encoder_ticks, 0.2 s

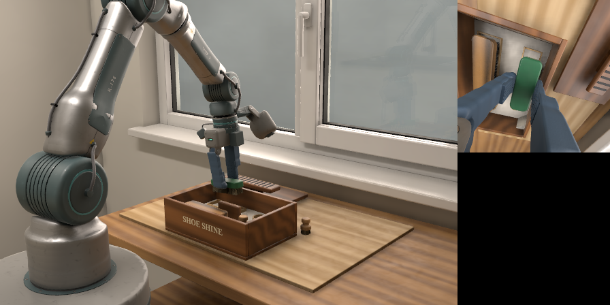R joints -10 28 104 -8 48 106, 558 67 118, 1 -11 -99, 100 -1 1, 32. Torso joints 66. Base. Camera -485 -916 578, 70 67 -26, 68 -73 -2
1933,2369,3234,1952,2593,3258,32,66,0,0,2048

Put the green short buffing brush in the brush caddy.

1934,2377,3238,1950,2583,3260,0,66,0,0,2048
